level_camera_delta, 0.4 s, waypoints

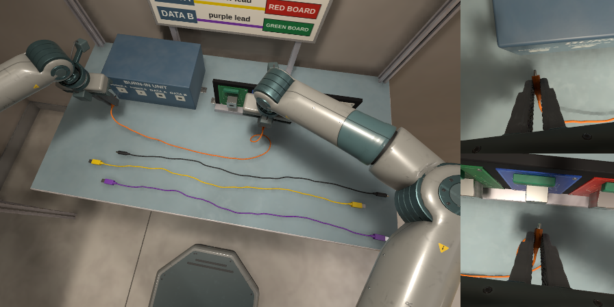R 98 677 337, 4 98 19, 97 0 -23, 12. L -408 682 425, 2 98 20, 99 0 -11, 11. Base. Camera 769, -2 94 33, 100 2 0

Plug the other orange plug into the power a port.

R501509507501493500488 L501509507501506499489 B500500500
